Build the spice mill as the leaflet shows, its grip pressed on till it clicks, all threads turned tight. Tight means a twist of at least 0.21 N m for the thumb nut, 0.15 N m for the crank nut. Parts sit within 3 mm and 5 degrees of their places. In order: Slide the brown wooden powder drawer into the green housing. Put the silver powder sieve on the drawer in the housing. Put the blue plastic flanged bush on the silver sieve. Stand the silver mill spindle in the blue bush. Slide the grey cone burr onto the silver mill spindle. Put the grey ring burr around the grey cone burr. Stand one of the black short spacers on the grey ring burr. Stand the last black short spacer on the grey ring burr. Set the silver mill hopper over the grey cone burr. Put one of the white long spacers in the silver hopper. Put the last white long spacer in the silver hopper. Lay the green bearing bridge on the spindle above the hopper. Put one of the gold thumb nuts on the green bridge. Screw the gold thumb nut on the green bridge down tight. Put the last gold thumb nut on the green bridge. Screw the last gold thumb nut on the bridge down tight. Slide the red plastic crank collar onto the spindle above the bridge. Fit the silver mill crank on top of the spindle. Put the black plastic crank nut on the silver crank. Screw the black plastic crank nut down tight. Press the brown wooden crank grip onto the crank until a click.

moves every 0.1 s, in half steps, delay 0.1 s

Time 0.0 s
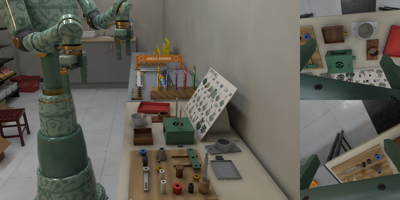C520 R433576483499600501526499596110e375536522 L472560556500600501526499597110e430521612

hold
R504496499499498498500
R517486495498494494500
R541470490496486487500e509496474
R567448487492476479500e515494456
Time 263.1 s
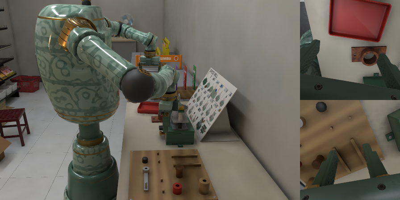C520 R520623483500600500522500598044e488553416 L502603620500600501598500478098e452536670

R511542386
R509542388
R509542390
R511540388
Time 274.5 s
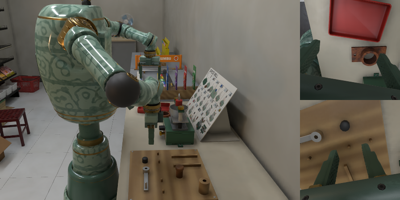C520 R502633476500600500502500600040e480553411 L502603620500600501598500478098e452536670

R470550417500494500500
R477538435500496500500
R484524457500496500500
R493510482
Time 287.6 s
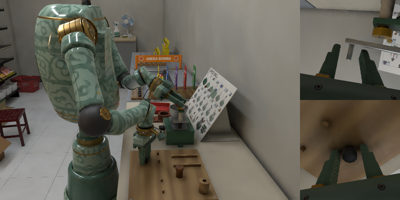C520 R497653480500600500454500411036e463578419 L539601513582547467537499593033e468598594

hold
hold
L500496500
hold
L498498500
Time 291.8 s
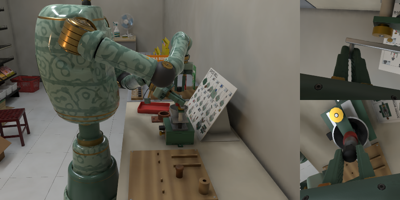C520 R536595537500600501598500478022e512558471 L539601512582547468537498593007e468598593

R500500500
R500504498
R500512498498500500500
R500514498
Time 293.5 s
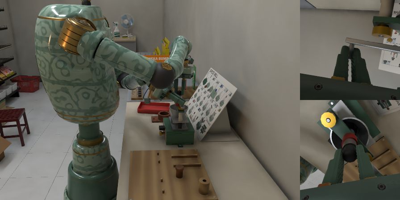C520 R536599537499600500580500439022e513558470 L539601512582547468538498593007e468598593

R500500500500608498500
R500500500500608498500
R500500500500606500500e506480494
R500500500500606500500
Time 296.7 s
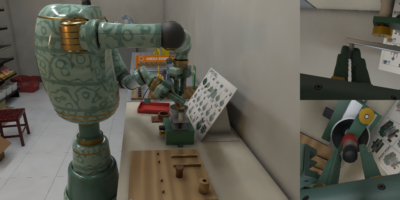C520 R537599537501600500569499572032e519525469 L539601512582547468537498593007e468598593

R500500500500456500500
R500500500500418500500
R498500500500400500500
R498500500500396500500
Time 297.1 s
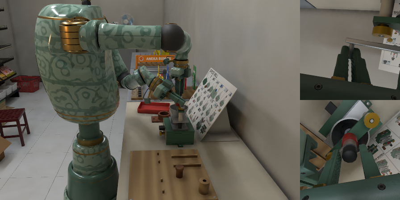C520 R537599537501600500534500594032e519529468 L539601512582547468537498593007e468598593

R500500500500396500500
R500498500500396500500e498532496
R500500498500396500500
R500500498500396500500
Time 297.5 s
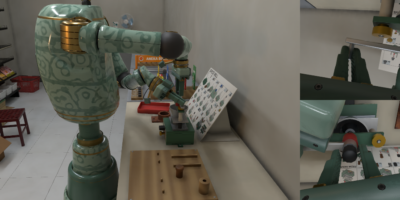C520 R537599537501600501467500594032e519534467 L539601512582547468537498593007e468598593

R500500500500396500500
R498500502500396500500
R498500500500396500500
R500500500500396500500
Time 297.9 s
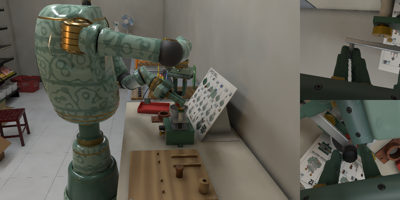C520 R537599537500600501406500534032e518541466 L539601512582547468537498593007e468598593

R500500500500396500500
R500500500500398498500
R500500500500396498500e494528506
R498500500500396500500
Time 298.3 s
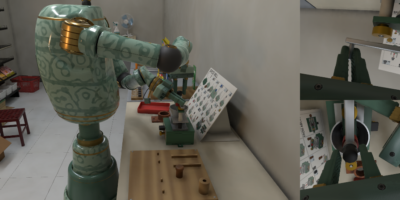C520 R537599537500600501406500467032e517544467 L539601512582547468537498593007e468598593

R498500500500396500500
R500500500500396500500
R500500500500396500500
R500498500500396498500e492528506
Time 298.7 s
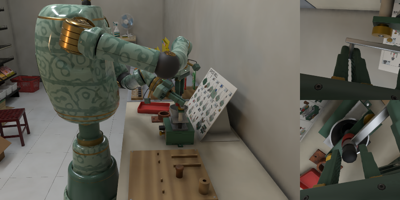C520 R537599537499600501457500410032e515550467 L539601512582547468537498593007e468598593

R500500500500396498500
R500500500500396500500
R500498500500396500500
R498500500500396500500
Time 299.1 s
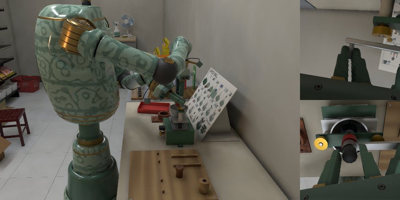C520 R537599537499600500543500409032e513556469 L539601512582547468537498593007e468598593

R498500500500398500500e488526509
R498500500500398500500
R500500500500396500500
R500500502500402500500
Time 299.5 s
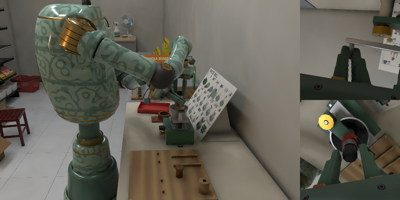C520 R536599537499600500594501465032e511561471 L539601512582547468537498593007e468598593

R500500502500440500500
R498500500500480500500
hold
hold
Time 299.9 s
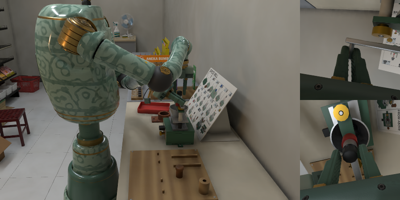C520 R536599537499600500600501502032e510563472 L539601512582547468537498593007e468598593

R500500500500500500468
hold
hold
hold
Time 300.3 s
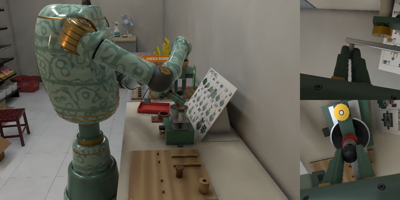C520 R536600537499600500600501502022e510563472 L539601512582547468537498593007e468598593

R500498500500508500500
R500498500500544500500e504494498
R500498500500582500500
R500498500500600498500
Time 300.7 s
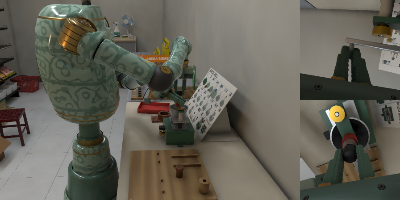C520 R536600537499600500598501479022e511562472 L539601512582547468538498593007e468598593

R500498500500604498500e510478490
R500498500500604498500
R500498500498604500500
R500498500498604500500
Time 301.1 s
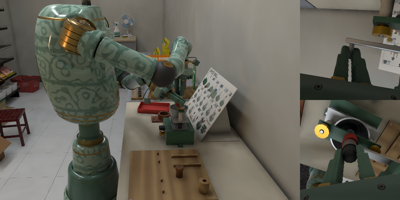C520 R537600537499600500547501411022e513556469 L539601512582547468537498593007e468598593

R500498500498604498500e506480494
R500498498498604498500
R500498498498604500500
R500498500500604500500
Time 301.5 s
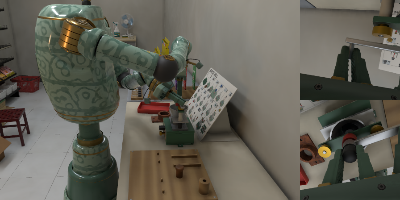C520 R537600537500600501470501404022e515551468 L539601512582547467538498593007e468598593

R500498500500604500500
R500498500498606500500e506478498
R500498500498604500500
R500498500500604500500
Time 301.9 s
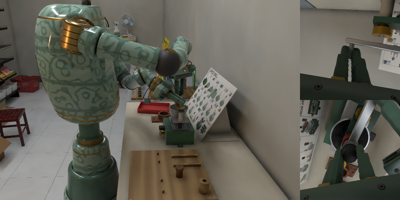C520 R537600537500600500411500454022e516546467 L539601512582547467538498593007e468598593

R500498500500604500500
R500498500500604500500
R500498500500604500500
R500498500500604500500e504480500
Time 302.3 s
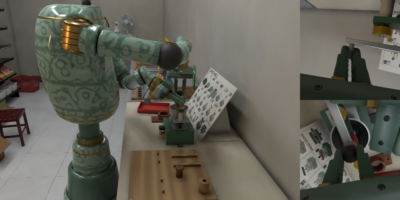C520 R537600537500600501405500530022e518540467 L539601512582547467538498593007e468598593

R500498500500604498500
R500498500500604498500
R500498500500604500500
R500498500498604500500
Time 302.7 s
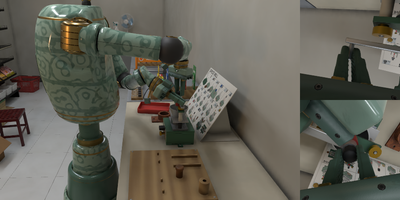C520 R537600537500600501454499589022e518535467 L539601512582546467538498593007e468598593

R500498500498604500500
R500498500500604500500e502478504
R500498500500604498500
R500498500498604500500
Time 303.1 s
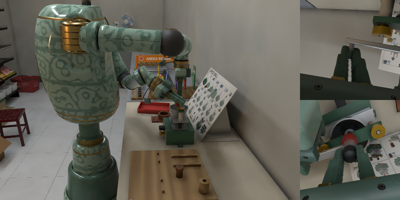C520 R537600537500600501520499598022e519531468 L539601512582547467538498593007e468598593

R498498500500596500500
R498498500500560500500
R498498500500522500500
hold
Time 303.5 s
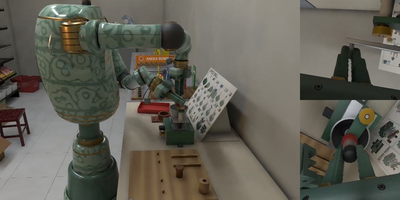C520 R537599537501600500569499572022e519526469 L539601512582547468537498593007e468598593

hold
R500498500500500500510 L500500500498500502500
hold
hold
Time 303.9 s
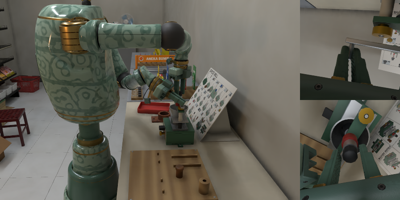C520 R537599537501600501570499572032e519526469 L539601512582547468537499593007e468598593

hold
R500500500500492500500
R500500500500456500500
R498500500500418500500
R498500500500400500500
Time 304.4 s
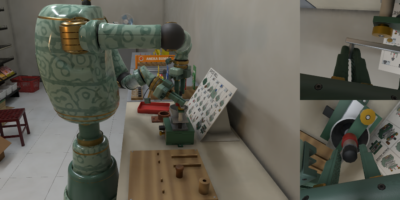C520 R537599537501600501552499586032e519528468 L539601512582547468537499593007e468598593

R500500500500396500500
R500500500500396500500
R500500500500396500500
R498500500500396498500e496532496
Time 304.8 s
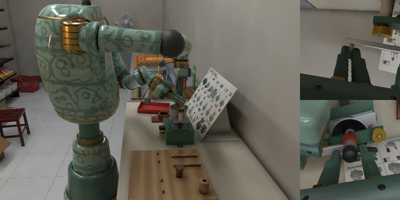C520 R537599537500600501476499597032e519534467 L539601512582547468537499593007e468598593

R498500500500396498500
R500500500498396500500
R500500500498396500500
R498498500500396500500
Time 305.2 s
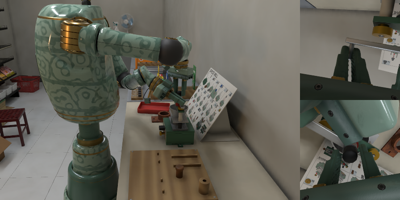C520 R537600537500600500415500552032e518539467 L539601512582547468537499593007e468598593

R498498500500396500500
R500500500500396500500
R500500500500396500500
R500500500500396500500e494530502
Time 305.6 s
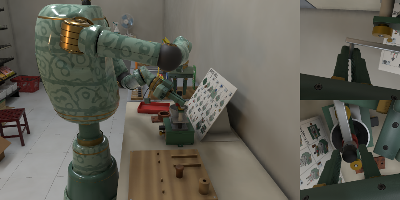C520 R537599537500600501401500486032e517543467 L539601512582547468537499593007e468598593

R498500500500396500500
R500500500500396500500
R500498502500396498500
R498500500500396500500
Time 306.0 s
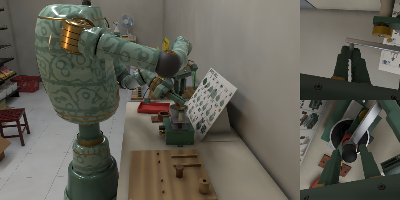C520 R537600537499600500448500415032e515550467 L539601512582547468537499593007e468598593

R500500500500396500500
R500500500500396500500e490528506
R500500500500396500500
R500500500500398500500
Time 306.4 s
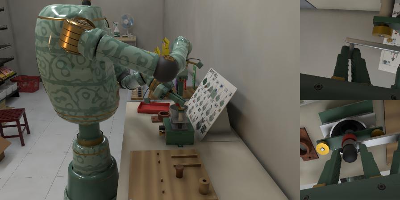C520 R537600537499600500524500403032e514555469 L539601512582547468537499593007e468598593

R498500500500398500500
R498500500500396500500
R500500500500396500500e488528509
R500500500500396500500
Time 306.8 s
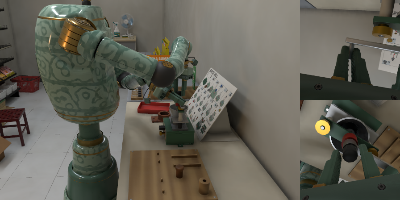C520 R537600537499600500585500448032e512560471 L539601512582547468537499593007e468598593

R498500500500404500500
R500500500500440500500
R500498500500478500500
hold
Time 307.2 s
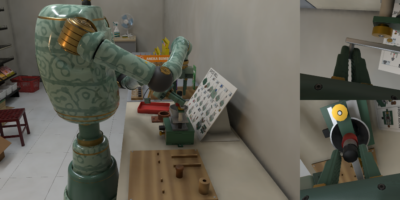C520 R537600537499600500600501501032e510563472 L539601512582547468537499593007e468598593

hold
R500500500500502500468
hold
hold
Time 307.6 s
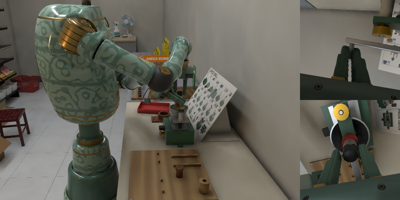C520 R537600537499600500600501501022e510563472 L539601512582547468537499593007e468598593

hold
R498500500500506500500
R498500500500544500500
R498500500500584500500e506486492
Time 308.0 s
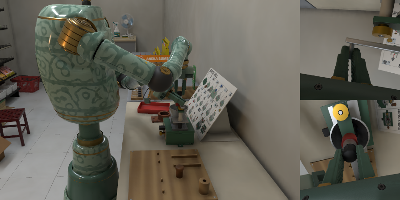C520 R537600537499600500600501500022e510562472 L539601512582547468537499593007e468598593

R500500500500600500500
R500500500500602500500
R500500500500604498500
R500500500500604498500e508480492
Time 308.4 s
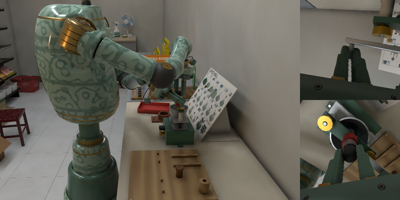C520 R536600537499600500570501429022e513557469 L539601512582547468537499593007e468598593

R500500500500604498500
R500500500498604500500
R500500500498604500500
R500500500500604500500e506480496
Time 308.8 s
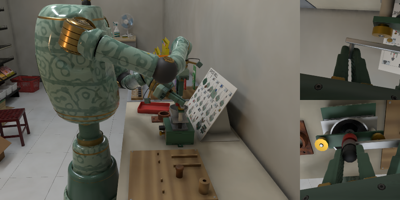C520 R537600537499600501509501400022e514553468 L539601512582547468537499593007e468598593

R500500500500604500500
R500500500500604500500
R500500500498604500500
R500500500498604500500e506480498
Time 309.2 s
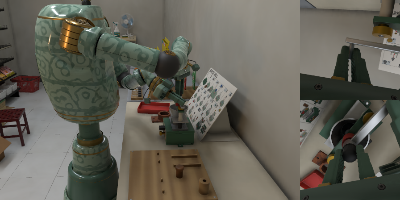C520 R537600537500600501429500430022e516546467 L539601512582547468537499593007e468598593

R500500500500604500500
R500500500500604500500
R500500500500604500500
R500500500498604498500
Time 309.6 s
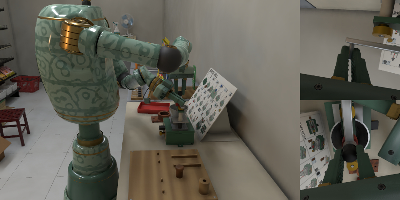C520 R537600537500600501400500501022e517542467 L539601512582547468537499593007e468598593

R500500500498604498500
R500500500500602498500e502482498 L500500500
R500500500500602498500
R500500500500604500500
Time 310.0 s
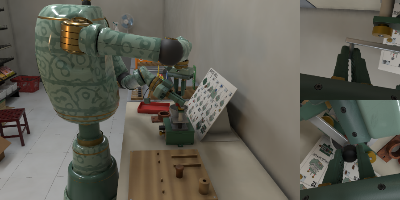C520 R537600537500600501430500571022e518537467 L539601512582547468537499593007e468598593

R500500500498604500500
R500500500498604500500
R500500500498604500500
R498500498500604498500
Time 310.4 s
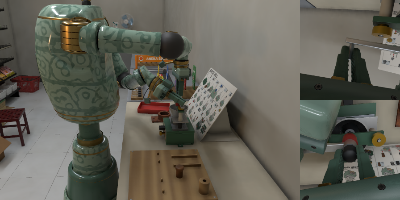C520 R537600537500600501491499600022e519532467 L539601513582547468537499593007e468598593

R498500498500604498500e502478506
R500500500500596500500
R500500500500560500500
R500500500498522500500
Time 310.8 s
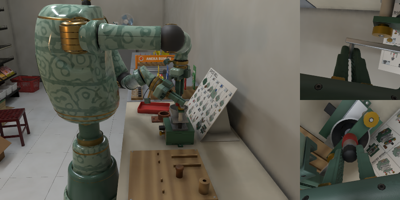C520 R537600537501600501566499575022e519526468 L539601512582547467537499593007e468598593

hold
R500500500500500500500
R500500500500500500510
hold
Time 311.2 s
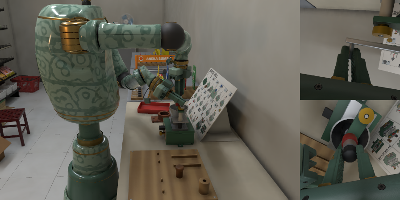C520 R537600537501600500569499572022e519526469 L539601512582547467537499593007e468598593

hold
hold
R498498500500492500500
R498498500500456500500
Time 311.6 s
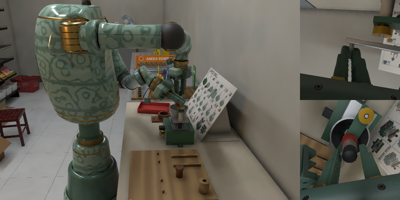C520 R537600537501600500570499572032e519526469 L539601512582547467537499593007e468598593

R500500500500418500500
R500500500500400500500
R500500500500396500500
R498500500500396500500
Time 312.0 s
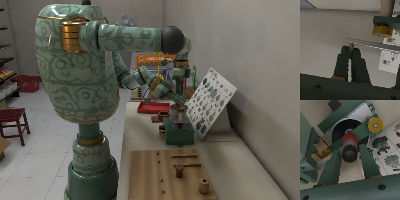C520 R537600537501600500525499597032e519530468 L539601512582547468537499593007e468598593

R500500500500396500500
R500500500500396500500
R498500500500396500500e496532498
R498500500500396500500
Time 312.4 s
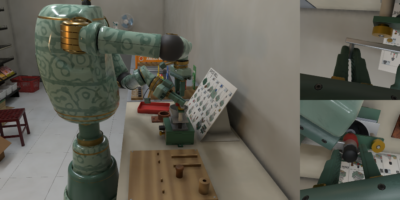C520 R537600537500600501441499581032e518537467 L539601512582547468537499593007e468598593

R500500500500396500500
R500500500500396498500
R498500500500396498500
R500498500500396500500
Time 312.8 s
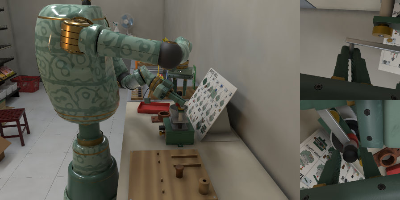C520 R537600537500600501401500515032e517542466 L539601512582547468537499593007e468598593

R500500500498396500500
R500500502500398500500
R498500502500396500500e494528504
R498500500500396498500
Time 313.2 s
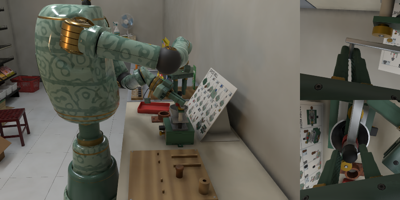C520 R537600537499600501419500441032e516547467 L539601512582547468537499593007e468598593

R500500498500396498500
R500498498500396500500
R500498500500396500500
R500500500500396500500e490528508
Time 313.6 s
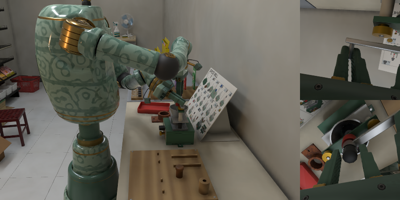C520 R537600537500600500475500403032e515551467 L539601512582547468537499593007e468598593

R498500500500396500500
R498500500500396500500
R500500500500396500500
R500500500500396500500
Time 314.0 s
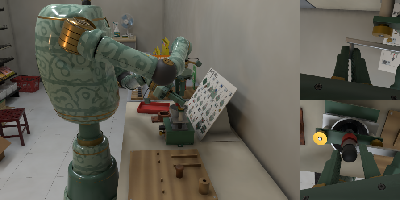C520 R537600537499600500559501419032e513557469 L539601512582547468537499593007e468598593

R498500500500396498500e489526512
R498500500500396498500
R500500500500404500500
R500500500500440500500
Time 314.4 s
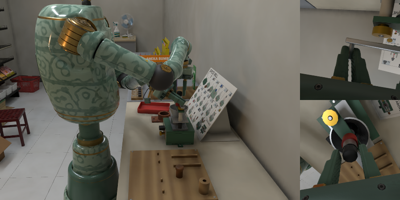C520 R536600537500600500599500484032e510562471 L539601512582547468537499593007e468598593

hold
R500500500500498500500
hold
hold
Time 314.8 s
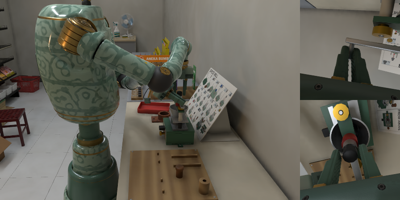C520 R536600537500600500600500502032e510563471 L539601512582547468537499593007e468598593

R498498500500500500468
hold
hold
hold
